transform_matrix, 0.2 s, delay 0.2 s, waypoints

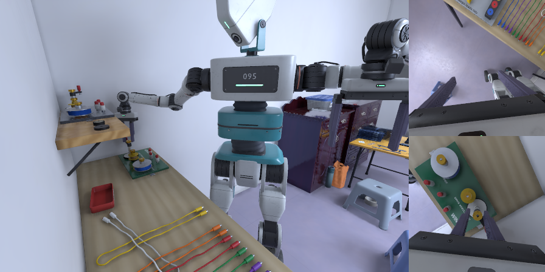R -23 -719 125, 9 1 -100, 18 -98 0, 41. L 349 311 318, 0 0 -100, 0 -100 0, 128. Base. Camera 934 51 515, -91 -27 -32, -28 96 -3
right matrix: 0.979 0.180 0.091 -0.023 0.179 -0.984 0.014 -0.719 0.092 0.002 -0.996 0.125; gripper: 0.041
left matrix: 1.000 0.001 0.000 0.349 0.001 -1.000 0.000 0.311 0.000 0.000 -1.000 0.318; gripper: 0.128
base: 0.000 0.000 0.000

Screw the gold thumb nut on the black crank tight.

right matrix: 0.960 0.281 0.003 -0.027 0.281 -0.960 -0.003 -0.724 0.001 0.004 -1.000 0.122
left matrix: 1.000 0.001 0.000 0.350 0.001 -1.000 0.000 0.311 0.000 0.000 -1.000 0.318
